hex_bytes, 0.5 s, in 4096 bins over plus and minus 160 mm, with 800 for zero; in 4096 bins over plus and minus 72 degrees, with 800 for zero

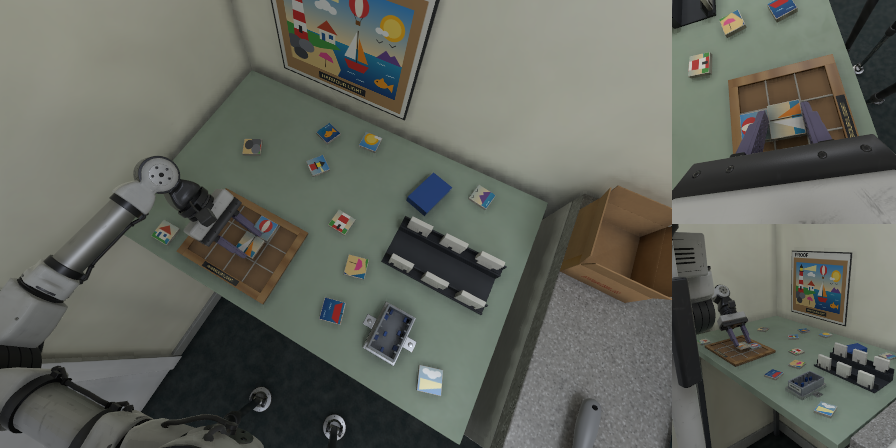R -202 666 217, 57 75 -33, -50 0 -87, 47. Base. Camera 1561, -1 93 36, 100 1 0

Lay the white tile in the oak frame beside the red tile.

7A2801870800800800AD1800800800
